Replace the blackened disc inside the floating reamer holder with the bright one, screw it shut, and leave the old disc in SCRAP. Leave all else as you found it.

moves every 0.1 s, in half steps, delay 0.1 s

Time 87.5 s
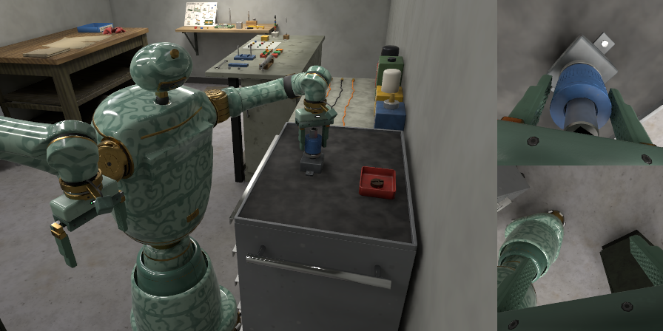C530 R421622390496600501446499416110e355566414 L546640523500600500405500469064e536609590

L500500500500474500500
hold
L500498500500500500460
L500498500500502500460
L498498501500502500460
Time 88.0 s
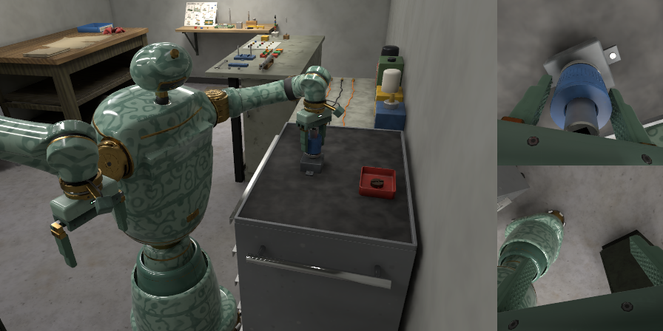C530 R421622390496600501446499416110e355566414 L546640523500600500419500441056e537611589

L500498500500500500490
L500498500500508500490
L500498500500546500490
L500498500500588500500
L500498500500610500500
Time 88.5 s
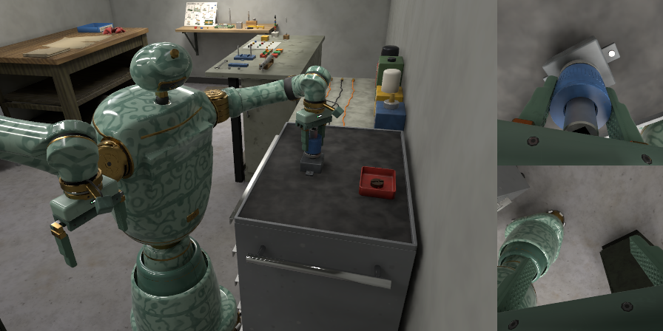C530 R421622390496600501446499416110e355566414 L546640523500600500412500452052e537610589

L500498500500616500500
L498498501500616500500
L497498499500616500500
L497498499500616500500
L497498499500614500500
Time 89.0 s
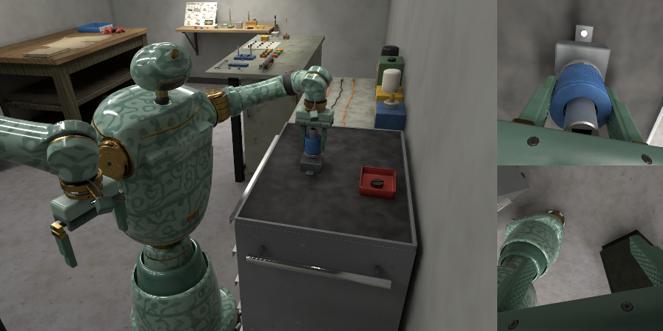C530 R421622390496600501446499416110e355566414 L546640523499600501414499550052e536606591

L497498499499614498500
L496498500499616498500
L496498500500616500500
L496498500500616500500
L497498502500616500500
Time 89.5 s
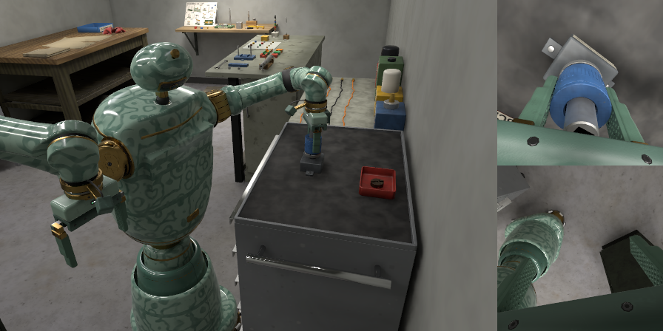C530 R421622390496600501446499416110e355566414 L546641522500600501500499600052e535602591

L497498502500616500500
L497498502500616500500
L497498502500614500500
L498498504500614500500
L498498504500616500500
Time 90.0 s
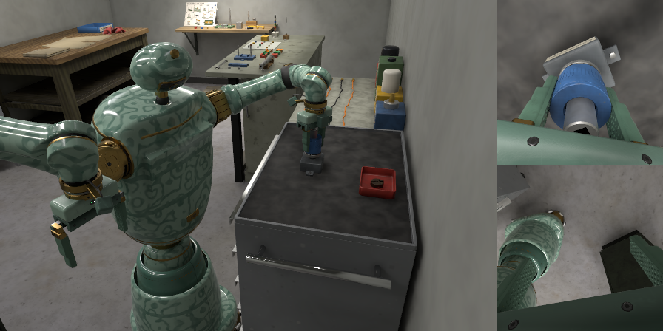C530 R421622390496600501446499416110e355566414 L546641522500600501586500551052e534600592

L498498504500616500500
L498498504500616500500
L499498505500616500500
L500498504500614500500
L500498504500614500500e495486503
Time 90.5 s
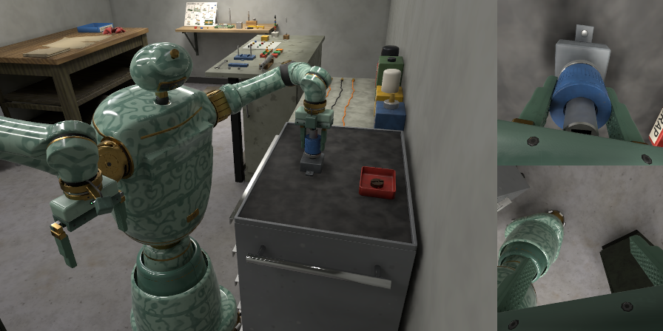C530 R421622390496600501446499416110e355566414 L546641522500600501587501451052e533597592

L500498504500614500500
L500498504500616500500
L502498503500616500500
L501498502500616500500
L501498502500608500500
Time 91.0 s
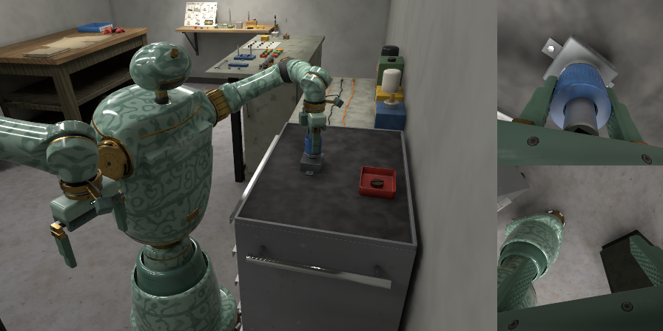C530 R421622390496600501446499416110e355566414 L546641522500600500501500400052e532594593

L501498502500568500500
L501498502500526500500
hold
hold
L501498502500500500512
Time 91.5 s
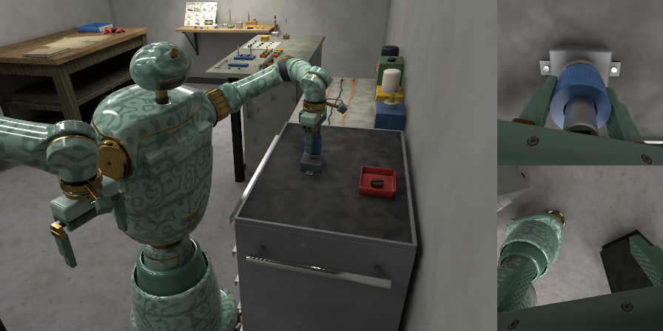C530 R421622390496600501446499416110e355566414 L546641523500600500452500412052e532593593

hold
hold
hold
L500498500500492500500
L500500500500452500500
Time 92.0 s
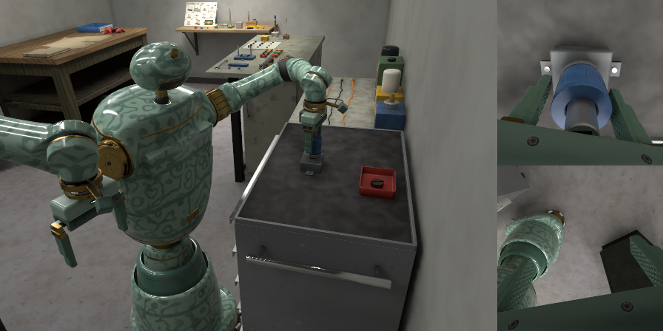C530 R421622390496600501446499416110e355566414 L546641523500600500452500413064e532593593

L498500501500410500500
L498500501500390500500
L500498500500386500500e500500500
L500498500500384500500
L498500501500384500500
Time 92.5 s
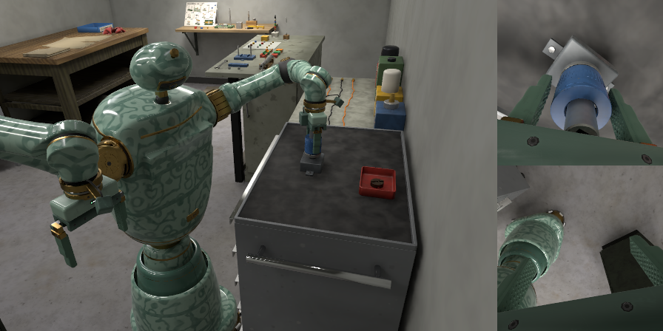C530 R421622390496600501446499416110e355566414 L546641523500600500523501403064e533595593

L498500501500384500500
L498500501500384500500
L500498500500386500500
L500500500500386500500
L498500501500384500500
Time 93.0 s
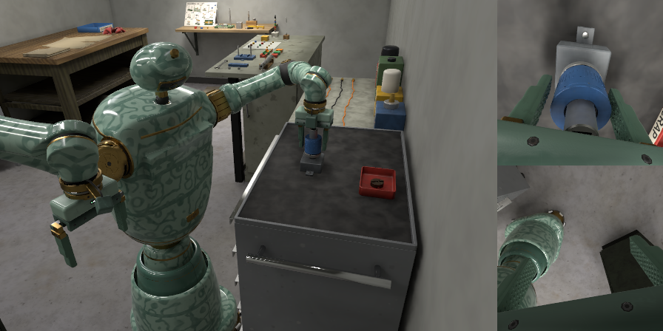C530 R421622390496600501446499416110e355566414 L546641523499600501596501471064e533597592

L498500501500384500500
L498498501500384500500
L500498500500384500500
L500500500500386500500
L500500500500386500500
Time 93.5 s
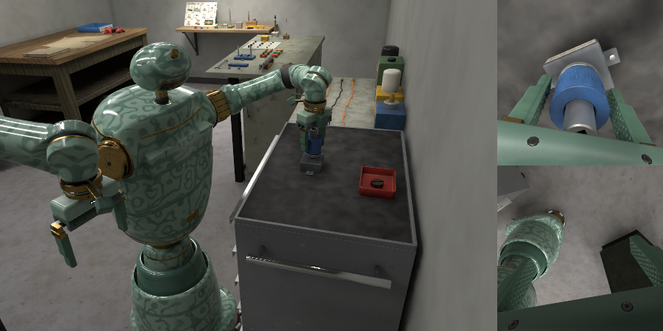C530 R421622390496600501446499416110e355566414 L546640523499600500573500568064e534600592

L498500501500384500500
L498500501500384500500
L498500501500384500500e502508499
L500498500500386500500
L500498500500386500500
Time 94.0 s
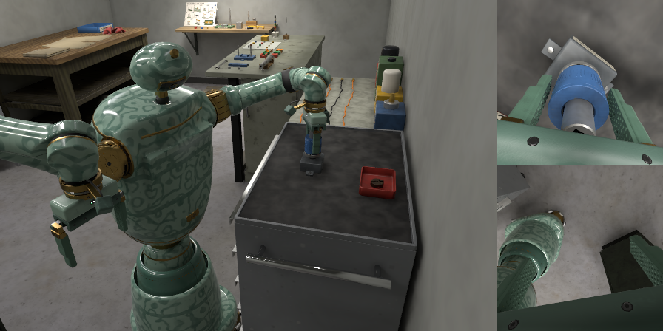C530 R421622390496600501446499416110e355566414 L546641523500600500478500598064e535604592

L500500500501384502500
L498500501501384502500
L498500501500384500500
L500500500500386500500
L500500500500386500500
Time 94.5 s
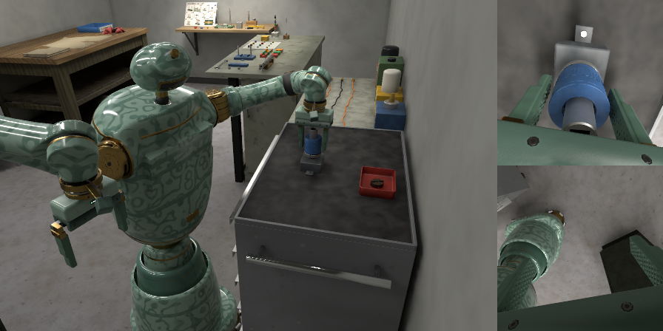C530 R421622390496600501446499416110e355566414 L546641523500600500405500530064e536607591

L500498500501384502500
L498498501501392502500
L498500501500432500500
L498500501500474500500
hold
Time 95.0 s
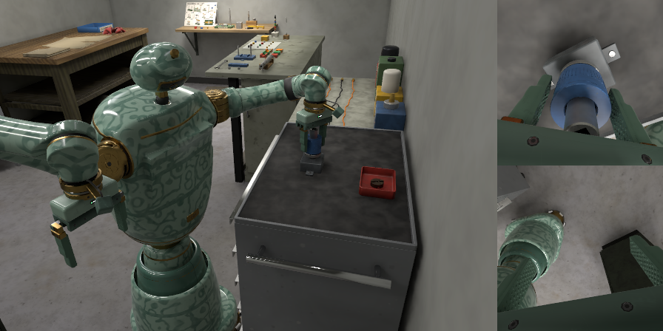C530 R421622390496600501446499416110e355566414 L546641523500600500418500443064e537611589

L500498500500500500460
L500500500500502500460
L500500500500500500460
L500500500500500500490
L500500500500508500490
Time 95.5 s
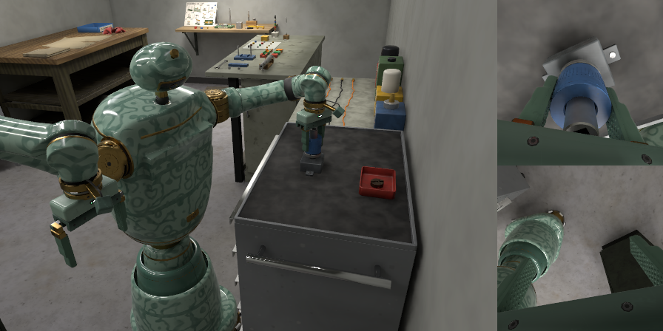C530 R421622390496600501446499416110e355566414 L546641523499600501419500441052e537611589

L500500500500548500490
L500500500500588500500
L500500500499610498500
L499500498499614498500
L497500499500616500500
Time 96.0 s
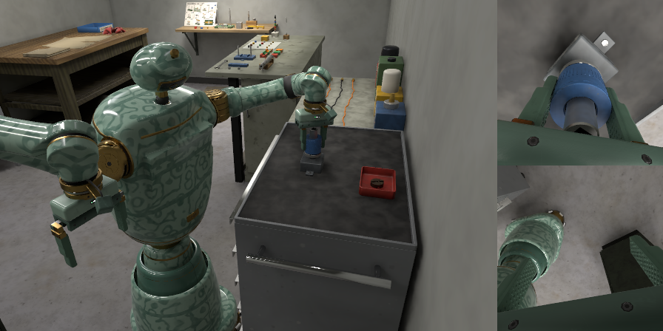C530 R421622390496600501446499416110e355566414 L546641523500600501401500490052e536609590

L497500499500616500500
L497500499500616500500
L497500499500616500500
L496500500500616500500
L496500500500616500500
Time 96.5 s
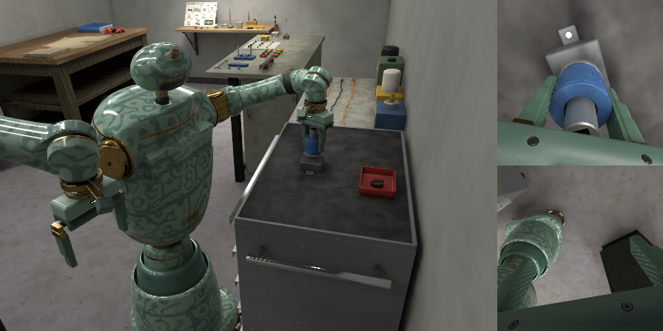C530 R421622390496600501446499416110e355566414 L546641523500600501441499581052e536605591

L496500500500616500500
L496500500500616500500
L494500501500614500500
L495500503500616500500
L495500503500616500500
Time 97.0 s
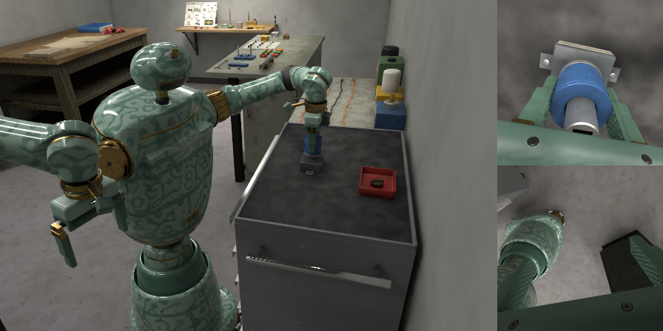C530 R421622390496600501446499416110e355566414 L546641522500600501540499592052e535601591

L495500503500616500500
L496500505500614500500
L496498505500614500500
L498498504500616500500e492482507
L499498505500616500500
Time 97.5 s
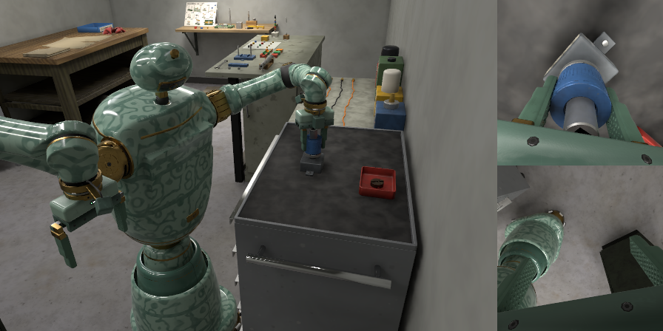C530 R421623389496600501446499416110e355566414 L546641522500600501599500511052e534599592

L499498505500614500500
L499498505500614500500
L500498504500616500500
L500498504500616500500
L500498504500614500500
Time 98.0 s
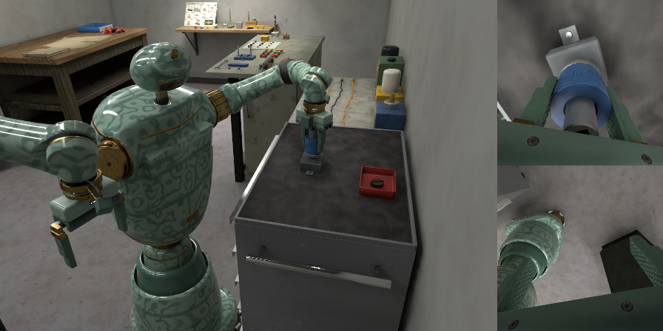C530 R421622390496600501446499416110e355566414 L546641522500600500560501420052e533595592

L502498503500614500500
L502498503500616500500
L502498503500608500500
L501498502500568500500
L501498502500526500500
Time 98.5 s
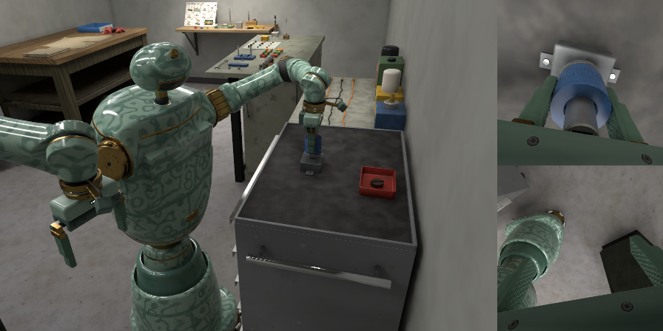C530 R421622390496600501446499416110e355566414 L546641523500600500463500407052e532594593

hold
hold
L501498502500500500512
hold
hold
